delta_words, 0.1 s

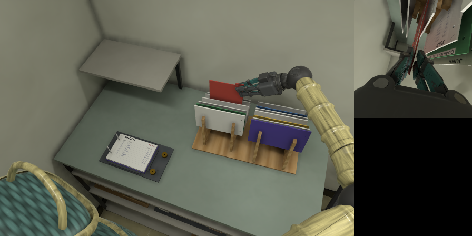R 174 912 790, -80 52 30, -35 -1 -94, 12. Base. Camera 1213, -9 80 59, 99 11 0

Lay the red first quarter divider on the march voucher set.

R left 1 up 1 tipnear 1 tipright 2 open 5
